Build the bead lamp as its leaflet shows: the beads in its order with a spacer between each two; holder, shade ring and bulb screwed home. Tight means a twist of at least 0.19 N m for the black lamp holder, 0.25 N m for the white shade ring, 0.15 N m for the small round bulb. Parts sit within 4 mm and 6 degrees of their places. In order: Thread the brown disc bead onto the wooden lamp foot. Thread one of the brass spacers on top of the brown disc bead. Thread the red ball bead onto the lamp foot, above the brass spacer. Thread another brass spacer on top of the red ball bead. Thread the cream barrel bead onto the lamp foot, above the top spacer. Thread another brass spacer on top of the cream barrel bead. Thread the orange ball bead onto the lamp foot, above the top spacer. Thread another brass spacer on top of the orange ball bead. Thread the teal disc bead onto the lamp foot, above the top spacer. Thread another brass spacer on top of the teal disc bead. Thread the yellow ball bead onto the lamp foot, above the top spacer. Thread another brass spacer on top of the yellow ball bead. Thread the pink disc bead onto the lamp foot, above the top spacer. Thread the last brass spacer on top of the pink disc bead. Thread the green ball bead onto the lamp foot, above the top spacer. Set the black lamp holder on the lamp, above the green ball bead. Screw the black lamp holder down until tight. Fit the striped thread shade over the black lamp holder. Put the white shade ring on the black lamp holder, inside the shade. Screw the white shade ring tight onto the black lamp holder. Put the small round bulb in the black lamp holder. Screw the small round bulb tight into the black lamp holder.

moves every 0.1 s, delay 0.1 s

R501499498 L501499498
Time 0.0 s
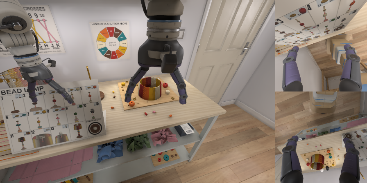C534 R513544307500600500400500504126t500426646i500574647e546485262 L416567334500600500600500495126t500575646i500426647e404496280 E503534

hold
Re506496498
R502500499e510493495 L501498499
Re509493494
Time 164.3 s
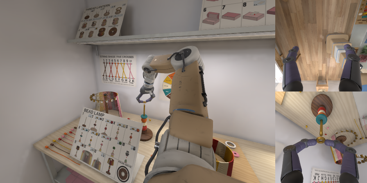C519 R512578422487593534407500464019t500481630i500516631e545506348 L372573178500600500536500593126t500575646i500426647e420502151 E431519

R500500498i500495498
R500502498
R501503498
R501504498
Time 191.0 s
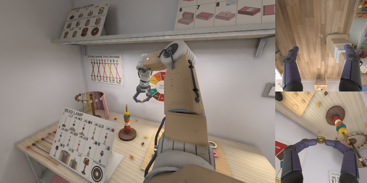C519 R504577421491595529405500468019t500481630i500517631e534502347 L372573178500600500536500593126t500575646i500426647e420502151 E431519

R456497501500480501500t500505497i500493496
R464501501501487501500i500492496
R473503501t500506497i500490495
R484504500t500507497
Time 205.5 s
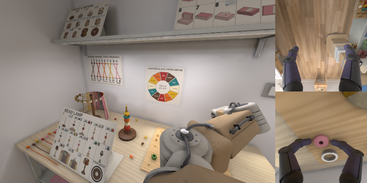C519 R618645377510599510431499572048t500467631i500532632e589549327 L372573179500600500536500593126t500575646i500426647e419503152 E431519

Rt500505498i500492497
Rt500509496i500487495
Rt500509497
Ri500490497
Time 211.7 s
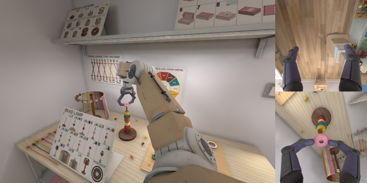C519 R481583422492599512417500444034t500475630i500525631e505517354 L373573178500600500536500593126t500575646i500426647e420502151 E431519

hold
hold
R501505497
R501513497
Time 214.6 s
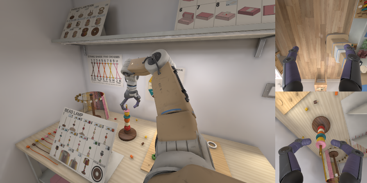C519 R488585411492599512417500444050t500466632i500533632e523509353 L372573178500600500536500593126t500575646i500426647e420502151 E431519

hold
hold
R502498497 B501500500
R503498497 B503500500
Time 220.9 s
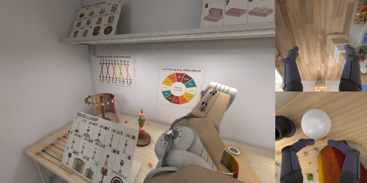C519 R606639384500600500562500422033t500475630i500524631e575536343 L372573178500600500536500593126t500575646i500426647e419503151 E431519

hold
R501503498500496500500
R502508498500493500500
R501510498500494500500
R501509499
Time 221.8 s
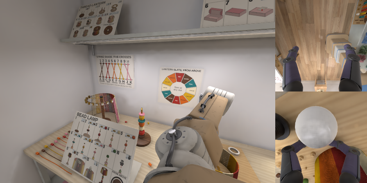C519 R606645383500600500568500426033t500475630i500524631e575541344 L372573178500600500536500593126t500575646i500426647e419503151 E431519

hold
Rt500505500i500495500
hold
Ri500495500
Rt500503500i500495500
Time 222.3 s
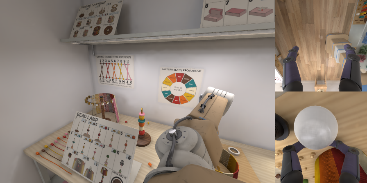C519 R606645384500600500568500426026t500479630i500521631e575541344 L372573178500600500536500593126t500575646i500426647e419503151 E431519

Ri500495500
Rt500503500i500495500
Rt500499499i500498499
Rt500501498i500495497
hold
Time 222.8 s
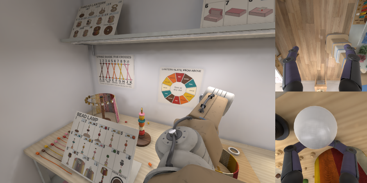C519 R606645384500600500568500426020t500481631i500517631e575541344 L372573178500600500536500593126t500575646i500426647e419503151 E431519

Rt500504499i500494498
Rt500505499i500494498
Rt500505498i500493497
Rt500506497i500492496
R501497499i500491496
R501492499t500507497i500490495
R500481500500501500500
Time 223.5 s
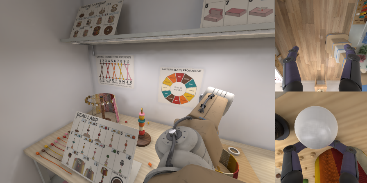C519 R606645384500600500568500426019t500481630i500517631e575541344 L372573178500600500536500593126t500575646i500426647e419503151 E431519

R498468502500503500500
R493459507500506500500
R487457514500510501500
R480457518500513501500
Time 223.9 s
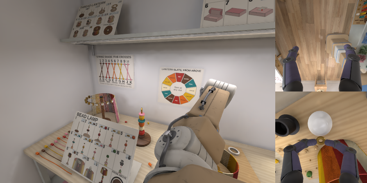C519 R605633385501600500564500423019t500481630i500517631e574531344 L372573178500600500536500593126t500575646i500426647e419503151 E431519

R474461520500513501500
R470464520500514501500
R466466518500515501500
R462467515500515500500
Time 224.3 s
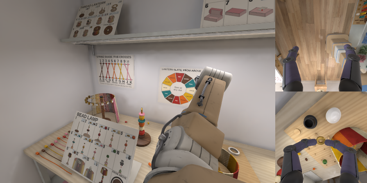C519 R594616394500600500548500412019t500481630i500517631e567521345 L372573178500600500536500593126t500575646i500426647e419503151 E431519

R461468511500516500500
R459469508500517501500
R459470506500517501500e487486499
R458469505500518501500
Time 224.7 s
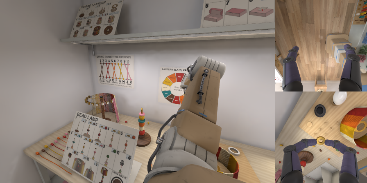C519 R577603400501600500526500403019t500481630i500517631e560512345 L372573178500600500536500593126t500575646i500426647e419503151 E431519

R458471503500518501500
R457472502500519501500
R457472502500521501500
R457473502499522501500
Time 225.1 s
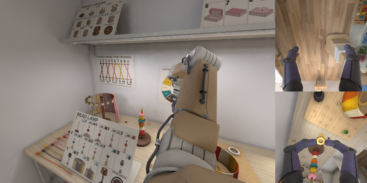C519 R559591402501600501499501400019t500481630i500517631e554506344 L372573178500600500536500593126t500575646i500426647e419503151 E431519

R457473502499522501500
R456474503500523501500
R454475503500524501500
R454478504500524501500
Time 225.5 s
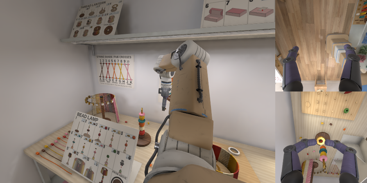C519 R539580403500600500466500406019t500481630i500517631e544502345 L372573178500600500536500593126t500575646i500426647e419503151 E431519

R453480506500525501500
R455487508500524501500
R457495509500523501500
R465504508500517501500
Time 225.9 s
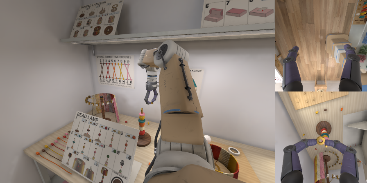C519 R519572406500600500434500425019t500481630i500517631e528502348 L372573178500600500536500593126t500575646i500426647e420502151 E431519

R478513506500509501500
R489515503500504501500
R496511501
R499506499
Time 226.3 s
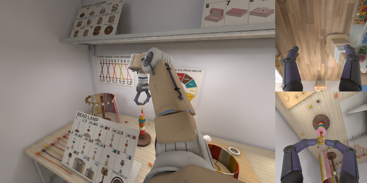C519 R508576409500600499422500437019t500481630i500517631e520507352 L373573178500600500536500593126t500575646i500426647e420502150 E431519

hold
R501499498
hold
hold
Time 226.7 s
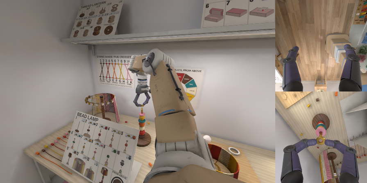C519 R507579409500600500422500437019t500481630i500517631e521508352 L373573178500600500536500593126t500575646i500426647e420502151 E431519

hold
hold
R502498498
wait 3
R500499498
R500501497
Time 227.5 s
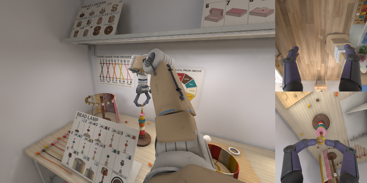C519 R508579409500600500422499437019t500481630i500517631e521508352 L373573178500600500536500593126t500575646i500426647e420502151 E431519

R500503497
R501504498
R501503498
R500503498
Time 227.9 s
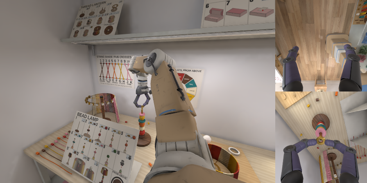C519 R507580409500600500422500437019t500481630i500517631e522508353 L373573178500600500536500593126t500575646i500426647e420502151 E431519

R500503498
R501503498
R501503498
R501503498
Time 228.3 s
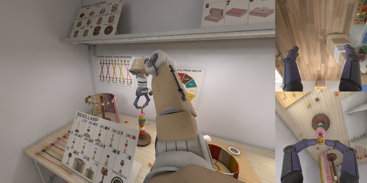C519 R507583409500600500422499437019t500481630i500517631e523509353 L373573178500600500536500593126t500575646i500426647e420502151 E431519

R501502498
hold
hold
hold
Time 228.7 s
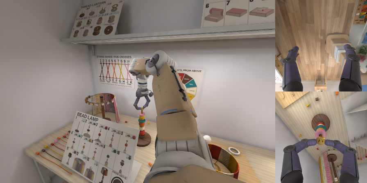C519 R507584409500600500422499437019t500481630i500517631e524509353 L373573178500600500536500593126t500575646i500426647e420502151 E431519

R501510499
R501520499
R501519499
R501511498
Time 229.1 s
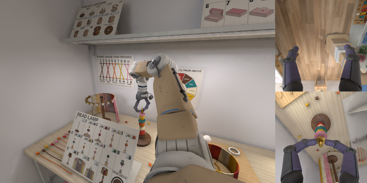C519 R507590409500600499422499437019t500481630i500517631e525512355 L373573178500600500536500593126t500575646i500426647e420502151 E431519

hold
R501499498
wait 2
Rt500505497i500491496
Rt500502499i500497499
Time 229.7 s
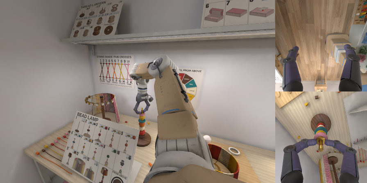C519 R507592409500600500422500437019t500481630i500517631e527513356 L373573178500600500536500593126t500575646i500426647e420502151 E431519

Rt500499500i500501500
Rt500496500i500503500
Rt500494501i500506500
Rt500490501i500511500
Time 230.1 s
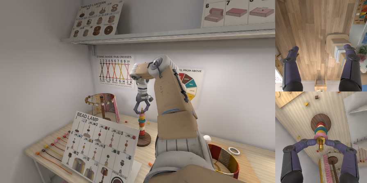C519 R507592409500600500422500437023t500479630i500518631e527513355 L373573178500600500536500593126t500575646i500426647e420502151 E431519

Rt500493501
Rt500496500
Rt500499499
Rt500500499
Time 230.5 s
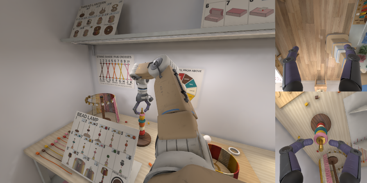C519 R507592409500600500422499437041t500471631i500528631e527513355 L372573178500600500536500593126t500575646i500426647e420502151 E431519

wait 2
R501498497
R505494492
R511489486
R520486475
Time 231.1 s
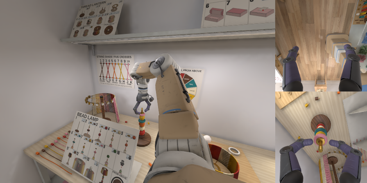C519 R508592408500600500422500437041t500471630i500528631e528512355 L373573178500600500536500593126t500575646i500426647e420502150 E431519

R527488465500501500500e542484482
R532499461500502499500e545486478
R533512461500503499500e544496481
R531523464499504499500e541507485
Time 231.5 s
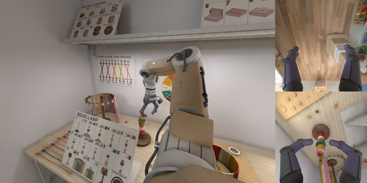C519 R520590394500600501421500439041t500471630i500528631e546507348 L372573178500600500536500593126t500575646i500426647e419503151 E431519

R529529467499504500500e536511487
R528532469499504500500
R526533470499505500500
R525535469499506500500
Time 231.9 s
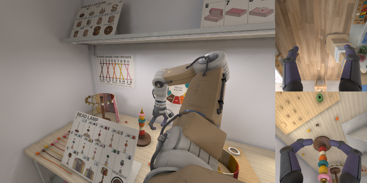C519 R531601382499600501418500443041t500471630i500528631e563510341 L372573178500600500536500593126t500575646i500426647e419503151 E431519

R525535469500506500500
R525534470500506499500
R525535470500506499500
R523535471500506500500
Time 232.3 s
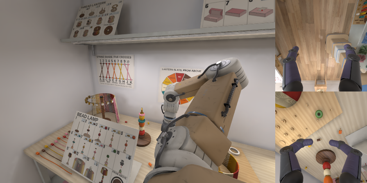C519 R541617370500600500413500451041t500471630i500528631e573515337 L372573178500600500536500593126t500575646i500426647e419503151 E431519

R522534473500506500500
R517531478500505500500
R512525484500503500500
R507518491500502500500
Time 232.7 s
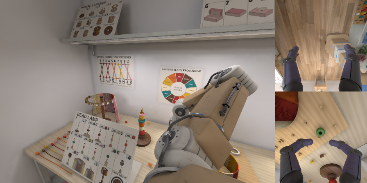C519 R550632359500600500409500458041t500471630i500528631e578521335 L372573178500600500536500593126t500575646i500426647e419503151 E431519

R503511496
R502505498
hold
hold
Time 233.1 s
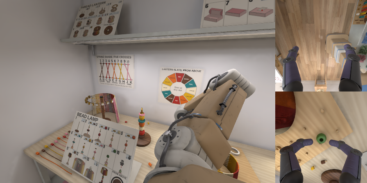C519 R552639357500600500408500460041t500471630i500528631e578524336 L372573178500600500536500593126t500575646i500426647e419503151 E431519

hold
hold
R500498499
hold
hold
R500499500
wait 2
R500503498
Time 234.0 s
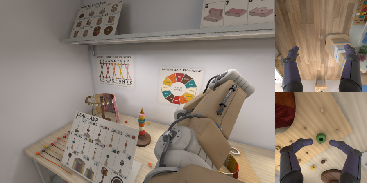C519 R552639357500600500408500460041t500471630i500528631e578524336 L372573178500600500536500593126t500575646i500426647e419503151 E431519

R500508498
R500510499
R501510500
R501508499
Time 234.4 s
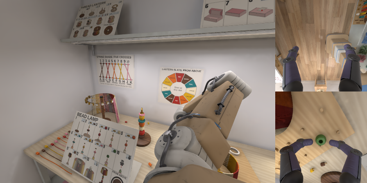C519 R552642357500600499408500460041t500471630i500528631e577526338 L372573178500600500536500593126t500575646i500426647e419503151 E431519

R501505498
R500502499
hold
hold
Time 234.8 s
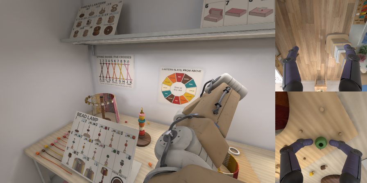C519 R552645357500600499408500460041t500471630i500528631e577528340 L372573178500600500536500593126t500575646i500426647e419503151 E431519

hold
Rt500506500i500495500
hold
Ri500495500
Rt500502500i500495500
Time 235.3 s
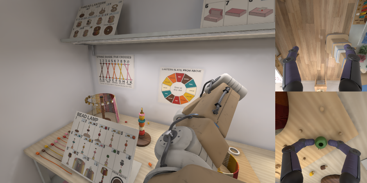C519 R552645357500600500408500460034t500475630i500525631e577528340 L372573178500600500536500593126t500575646i500426647e419503151 E431519

Rt500502500i500495500
hold
Rt500499499i500497499
Rt500503497i500492496
Rt500507496i500487493
Rt500508496
Rt500510496i500487494
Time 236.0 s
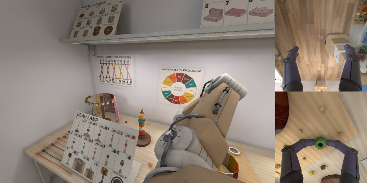C519 R552645357500600500408500460026t500477629i500519629e577528340 L372573178500600500536500593126t500575646i500426647e419503151 E431519

R500496499
R501491499t500509497e503497495
R499481501e504492492
R495469506
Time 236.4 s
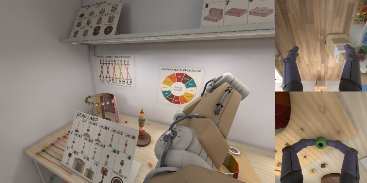C519 R552643357500600500408500460025t500478629i500519630e577527339 L372573178500600500536500593126t500575646i500426647e419502151 E431519

R492460513
R488457519
R485457523t500508497i500488495
R484457524500500500500t500507497
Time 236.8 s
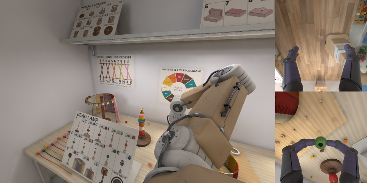C519 R548628363500600500408500460025t500478630i500520630e577520335 L372573178500600500536500593126t500575646i500426647e419503151 E431519

R483455524
R482454523
R482455522
R482455522
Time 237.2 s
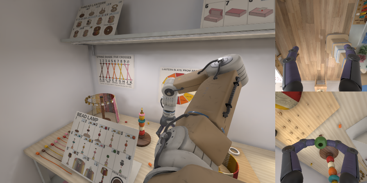C519 R540607374500600500408500460025t500478630i500520630e572513336 L372573178500600500536500593126t500575646i500426647e419503151 E431519

R481455522
R480456522i500489496
R478457524
R475459525
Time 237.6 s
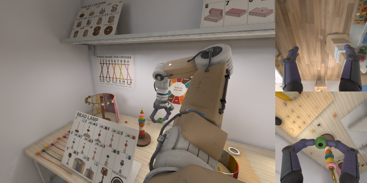C519 R533591383500600500408500460025t500478630i500520630e562506338 L372573178500600500536500593126t500575646i500426647e419503151 E431519

R473465527
R470470531
R468479533
R468489534
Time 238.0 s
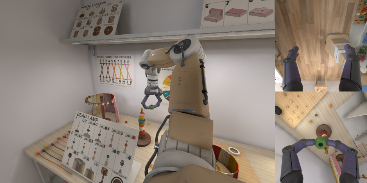C519 R519575397500600499408500460025t500478630i500520630e543500343 L372573178500600500536500593126t500575646i500426647e419503151 E431519

R473500531
R481508523
R489511515
R495509507
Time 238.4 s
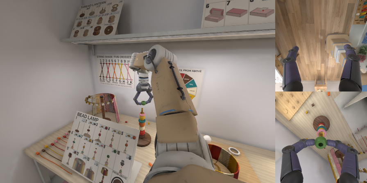C519 R509576408501600499409500460025t500478630i500520630e522505350 L373573178500600500536500593126t500575646i500426647e420502150 E431519

R499506502
hold
hold
hold
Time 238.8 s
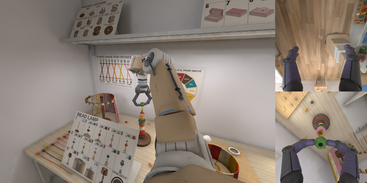C519 R507579410500600500408500460025t500478630i500520630e520507352 L373573178500600500536500593126t500575646i500426647e420502150 E431519

hold
hold
R501498498
hold
R501498497
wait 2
